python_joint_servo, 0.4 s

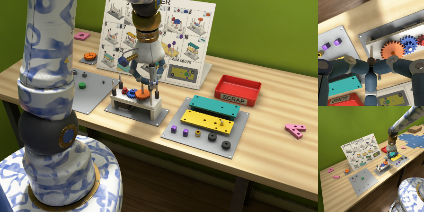R joints 15 13 3 120 -2 47 -42, 427 -80 135, 0 -2 -100, 85 53 0, 8, tips 0 -12 133, 10 6 133, -10 6 133. Torso joints 503. Base. Camera -343 -363 694, 75 25 -62, 31 -95 -1
arm.servo_j([0.255, 0.227, 0.055, 2.089, -0.038, 0.818, -0.729])
arm.gripper.move(0.008)
arm.move_thumb(0.000, -0.012, 0.133)
arm.move_index(0.010, 0.006, 0.133)
arm.move_middle(-0.010, 0.006, 0.133)
torso.move(0.503)
base.move(0.000, 0.000, 0.000)

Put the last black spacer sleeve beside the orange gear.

arm.servo_j([0.241, 0.259, 0.054, 2.077, -0.056, 0.829, -0.705])
arm.gripper.move(0.000)
arm.move_thumb(0.000, -0.003, 0.127)
arm.move_index(-0.001, -0.003, 0.124)
arm.move_middle(0.001, 0.000, 0.125)
